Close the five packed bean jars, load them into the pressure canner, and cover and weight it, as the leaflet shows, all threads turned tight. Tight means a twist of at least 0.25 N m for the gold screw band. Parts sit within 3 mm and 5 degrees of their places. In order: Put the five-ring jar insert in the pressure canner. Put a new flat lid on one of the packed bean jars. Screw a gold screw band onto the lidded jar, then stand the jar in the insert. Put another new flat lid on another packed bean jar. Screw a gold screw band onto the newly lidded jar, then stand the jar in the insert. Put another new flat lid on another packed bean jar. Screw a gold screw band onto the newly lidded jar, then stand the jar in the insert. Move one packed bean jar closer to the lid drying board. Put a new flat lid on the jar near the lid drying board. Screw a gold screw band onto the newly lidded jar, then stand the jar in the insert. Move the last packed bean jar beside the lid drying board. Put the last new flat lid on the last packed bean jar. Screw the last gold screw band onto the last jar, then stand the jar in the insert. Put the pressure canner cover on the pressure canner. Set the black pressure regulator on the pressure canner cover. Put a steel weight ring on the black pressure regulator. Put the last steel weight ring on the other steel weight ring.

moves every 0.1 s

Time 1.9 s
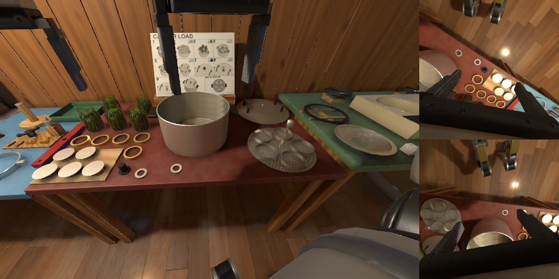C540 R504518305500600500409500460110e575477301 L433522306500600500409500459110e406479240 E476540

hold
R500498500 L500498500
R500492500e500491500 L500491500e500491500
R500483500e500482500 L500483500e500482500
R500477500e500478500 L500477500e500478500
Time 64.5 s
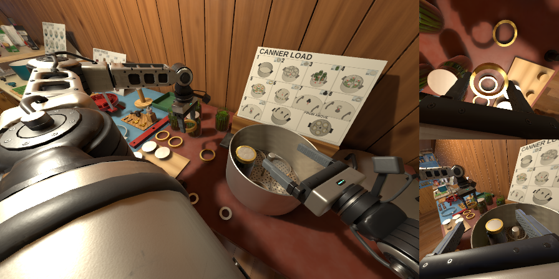C544 R547566306457517589590500543106e607563195 L479595371500600500466500406072e420530331 E549545

L503480533500455500500
L504491541500457500500
Re500500500 L504501545500462500500e528496518
L503510537500475500500
L502513525501488500500
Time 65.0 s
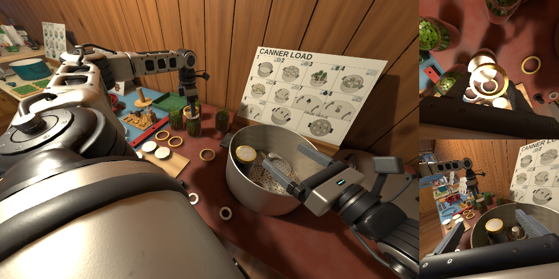C544 R547566306457517589590500543106e607563195 L481591391500600499536499407072e432528339 E549545

L500510512
L500504504
hold
hold
hold
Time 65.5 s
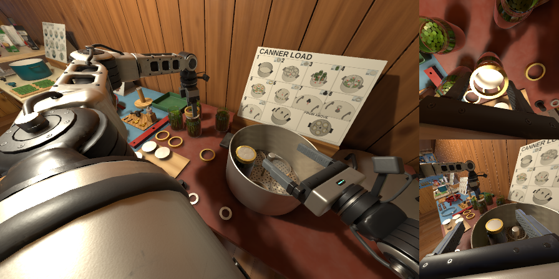C544 R547566306457517589590500543106e607563195 L481594394500600500539500408072e434529340 E549545

L500502500
L500504501
L500506501
L500506500
L500506500
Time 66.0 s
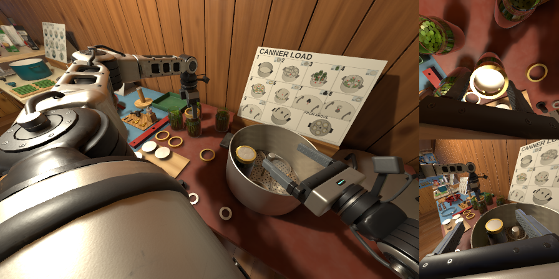C544 R547566306457517589590500543106e607563195 L481596395500600500539500408072e435529340 E549545

L500505500
L500505500
L500505500
L500506500
L500505500
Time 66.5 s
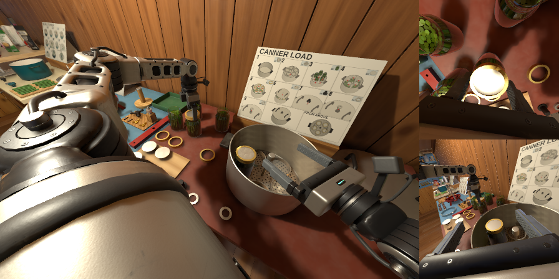C544 R547566306457517589590500543106e607563195 L481599395500600500538500408072e435530341 E549545

L500503500
L501502500500500500500
hold
hold
R506501509500504500500 L500501500500510500500
R511501520500508500500 L500501500500523500500
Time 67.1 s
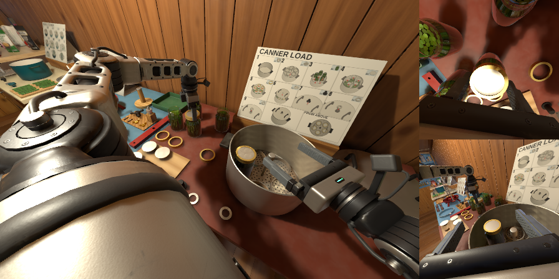C544 R549566309461517590592500540106e606565196 L481599395500600500529500404072e435530341 E549545

R516500530500514500500 L501501500500536500500
R520500534500519500500e467541523 L501501500500546500500
R520501530500517500500e465537521 L500501500500550500500
R516501522500512500500e472526517 L500501500500551500500
R509500512500506500500e484513510 L500501500500551500500
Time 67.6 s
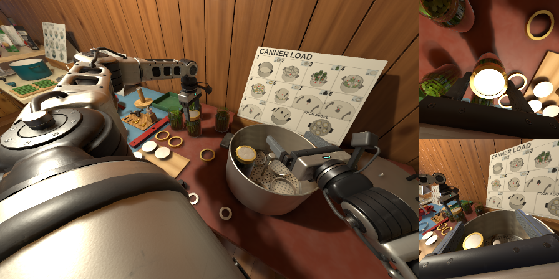C544 R557566323484517597599500516106e592581206 L481599395500600500445500416072e435530341 E549545

L500501500500551500500
L500501500500551500500
L500501500500551500500
L500501500500551500500e501498501
L500501500500551500500
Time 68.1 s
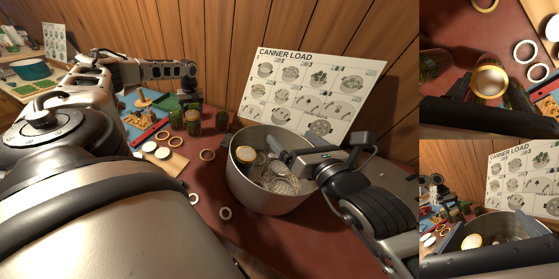C544 R558567323485517597599500515106e590583207 L481600395500600500400500496072e435531341 E549545

L500501500500551500500
L500501500500551500500
L500501500500551500500
L500501500500551500500
L500501500500551500500
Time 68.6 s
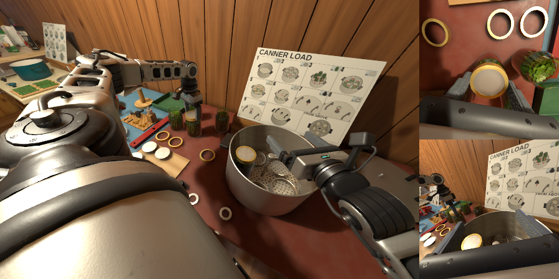C544 R558567323485517597599500515106e590582207 L481600395500600500439500579072e435531341 E549545

L500501500500551500500e500498501
L500501500500551500500
L500501500500551500500
L500501500500551500500
L500501500500551500500
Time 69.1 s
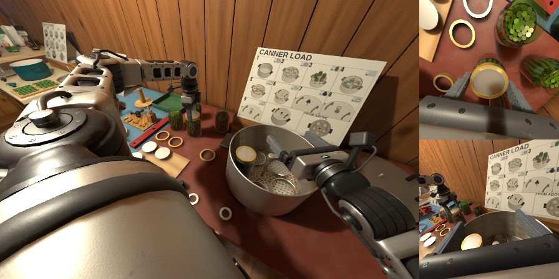C544 R558567323485517597599500515106e590582207 L481601395500600500530500595072e435531341 E549545

L500501500500551500500
L500501500500551500500e500498501
L500501499500552500500
L500501499500552500500
L500501500500551500500
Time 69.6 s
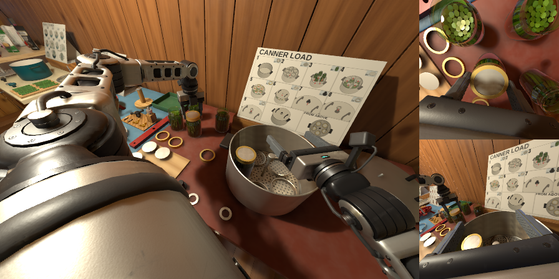C544 R558567323485517597599500515106e590582207 L481601394500600500595500530072e435531341 E549545

L500501500500551500500
L500501500500551500500
L500501500500547500500
L499501500500530500500
hold
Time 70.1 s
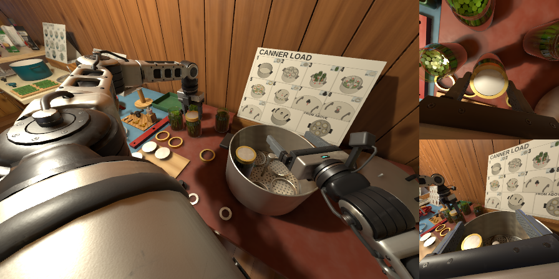C544 R558567323485517597599500515106e590582207 L481601395500600500591500458072e435532341 E549545

hold
hold
L500488500
L501473499500498500500
R500500500 L506456499501494499500
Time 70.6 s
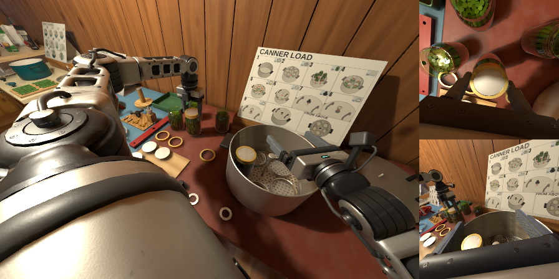C544 R558567323485518597599500515106e590582206 L481594394499600500592501460072e435531340 E549545

L508448496501490499500
L512445493500487499500
L516447491500486499500
L522452487500484499500
L527457483501482500500
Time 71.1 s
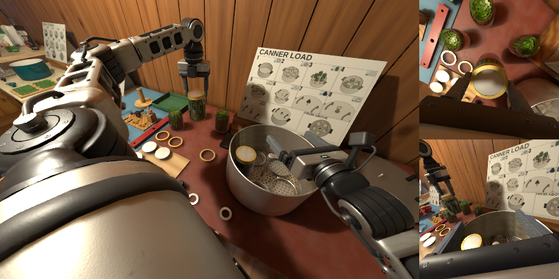C544 R558567323485517597599500515106e590582207 L490568389500600499599500486072e436527341 E549545

L533463480501481500500
L537469477500481500500e519487506
L541477474500480499500
L542483473500480500500
L543490472500480500500
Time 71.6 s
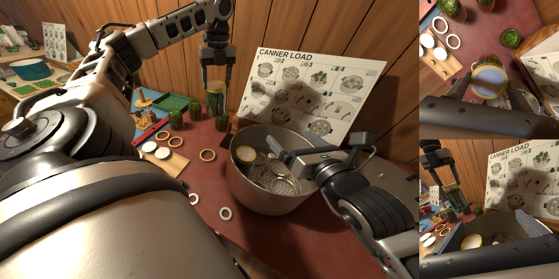C544 R558567323485517597599500515106e590582207 L510555376500600500597500522072e447521345 E549545

L544494473500479500500
L545496472500480499500
L545497472500481499500
L544498472500482500500e534494502
R499500501 L544499472500483500500e535492500
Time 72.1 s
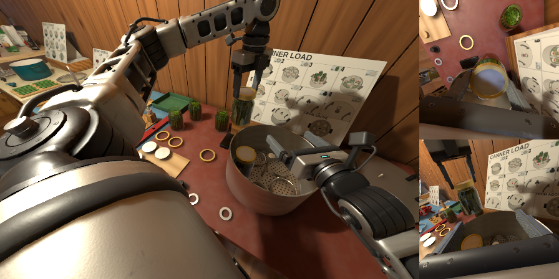C544 R558567323485517597599500515106e590582207 L532555362500600500585500553072e465519347 E549545

R498502510 L544499472500484500500e537494498
R497504521 L542500473500486500500e536495496
R495505533 L535502477500490500500
R494506540 L526503483500494499500
R492507543 L514502491500497499500
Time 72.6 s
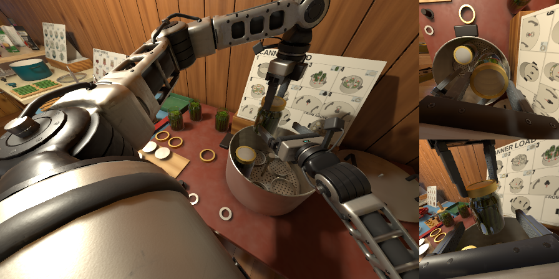C544 R555570339485517597599500515106e586581218 L553557349501600500571500570072e482517345 E549545

R493508542
R494506536
R496504527
R498502514
R499501504
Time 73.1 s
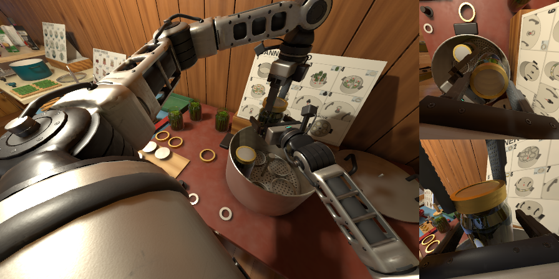C544 R553572354485518597599500515106e579577232 L554557349500600500571500571072e483518345 E549545

hold
hold
hold
R500500500500500500464
hold
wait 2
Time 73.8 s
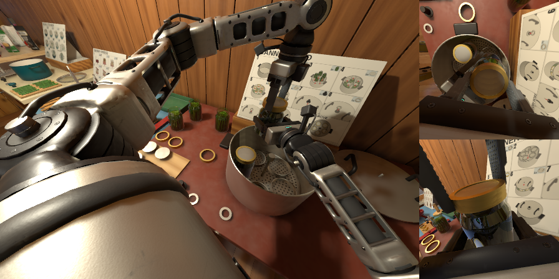C544 R553572354485518597599500515079e579577232 L554557349501600500571500571072e483518345 E549545

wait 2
L500498499500502500500
L500498499500516500500
L500498499500532500500
L500498500500538500500
L500498500500537500500e500500500
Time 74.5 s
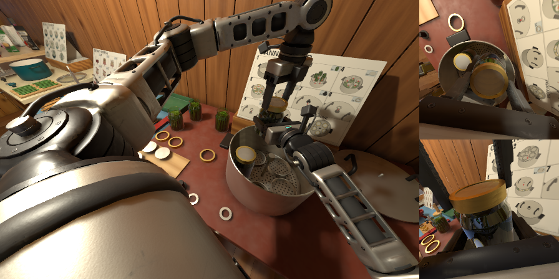C544 R553572354485518597599500515079e579577232 L554557349500600500589500545072e483519345 E549545

L500498499500534500500
L499498499500531500500
L500498499500527500500
L500498499500522500500
L500498499500513500500
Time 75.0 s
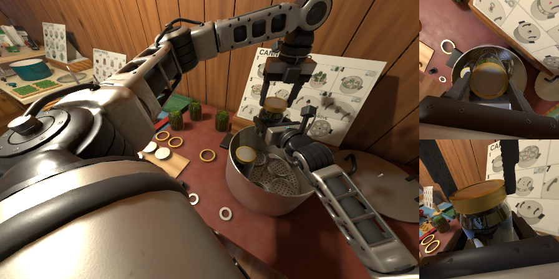C544 R553573354486518597599500515079e579578232 L554558349500600500599500487072e483520345 E549545

Le499498500
hold
hold
R499499499500499500526
hold
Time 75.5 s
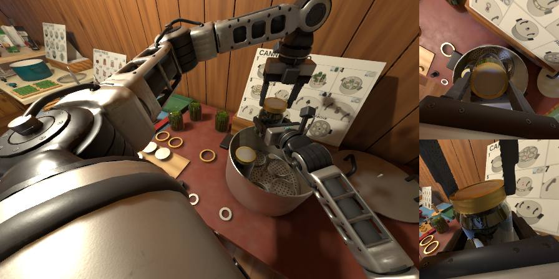C544 R553573354487518598599500514081e578578232 L554558349501600500599500483072e483520345 E549545

hold
L500497500
R501500497
R503497483e511504487
R505494466e517509474 L500500500
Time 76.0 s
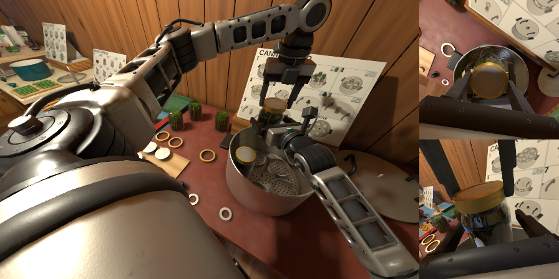C544 R554572351486518597599500515105e581578229 L554558349500600500598500482072e483520345 E549545

R509493456500501500500 L500514499e497505501
R514492453500503500500 L500532499e496510502
R519493453500506500500 L499546500
R524494454500508500500e497519458 L500551500
R530495456500509501500e492518459 L500551500
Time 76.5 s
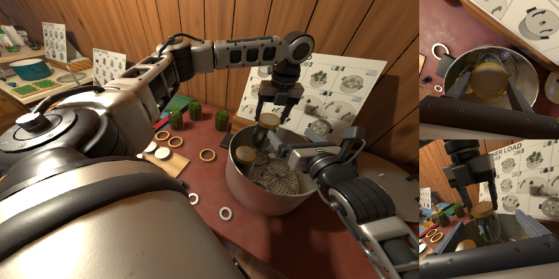C544 R562568326493518598600500507105e585586209 L554577349500600500598500482072e482527346 E549545

R532497459500510500500e492515461 L500547499
R529498466501508500500e497508467 L499537499
R522498475501505500500e501502474 L499525499
R512498486 L500518500
R504499495 L500514500
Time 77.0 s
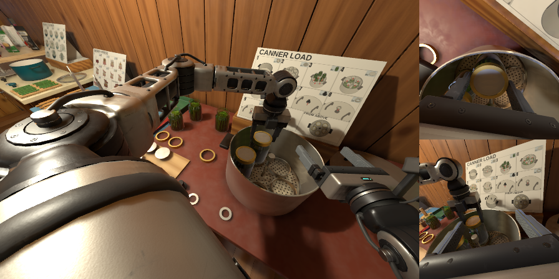C544 R575567311504517598600500495105e585589193 L554597349500600500598500482072e482535346 E549545

L500508500
hold
hold
hold
L500500500500500500510
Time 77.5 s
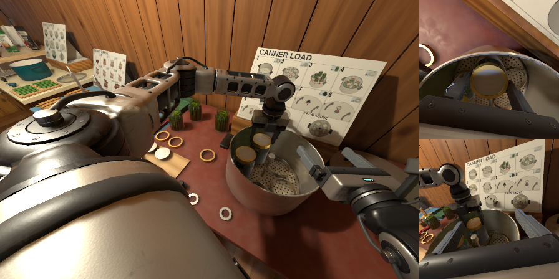C544 R575567311505517598600500495105e585589193 L554599349500600500598500482072e482536346 E549545

hold
hold
L499501500
L499493500
L499479500
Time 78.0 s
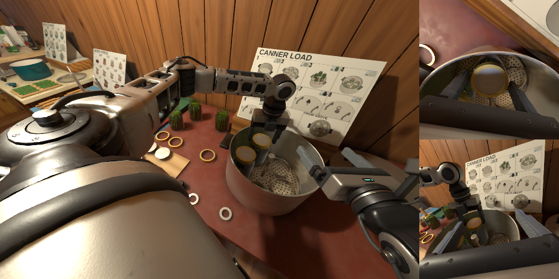C544 R575567311505517598600500495105e585589193 L554597349500600500598500482082e482536346 E549545

L491467500500496500500
L474462499500490500500
L457469499500485500500
L443485499500481500500
L436497499499479500500
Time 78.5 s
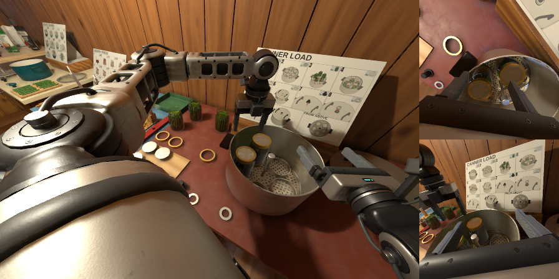C544 R575567311504517598600500495105e585589193 L534582349501600501600499507082e465530348 E549545

L434501499499477501500e435497491
L434501498499475501500
L434501498499474501500
L433501498499472501500
L433501499500471501500
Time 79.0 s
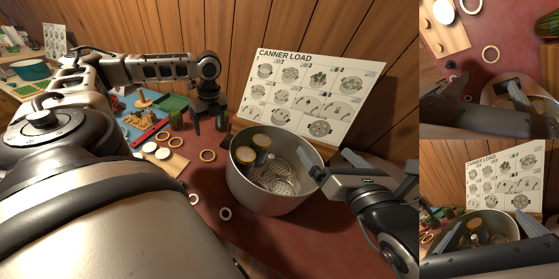C544 R575567311504517598600500495105e585589193 L498583348501600500585499553082e430529338 E549545

L433501499500471501500e444499458
L434501498499470500500e448501453
L434500498499470500500e454502449
L434500499500470501500e461501446
L434500499500471501500e468500445
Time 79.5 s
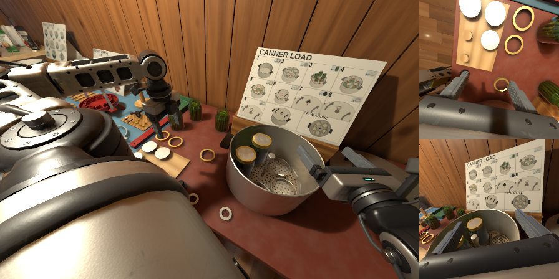C544 R575567311504517598600500495105e585589193 L466582347500600501549499587082e403529311 E549545

L435500499500471501500e475500446
L435500499500472500500e482499449
L435500499500474500500e487499453
L436505499499475501500e491500461
L440515499499477501500e494501469
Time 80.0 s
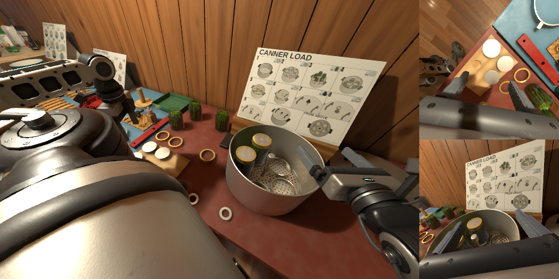C544 R575567311504517598600500495105e585589193 L427584347500600500495500600082e394529285 E549545

Re500500500 L455530499500479501500e498505479
L477548499500481501500e500511493
L493553500500485500500e501514503
L499545501501489500500
L500529500501494501500
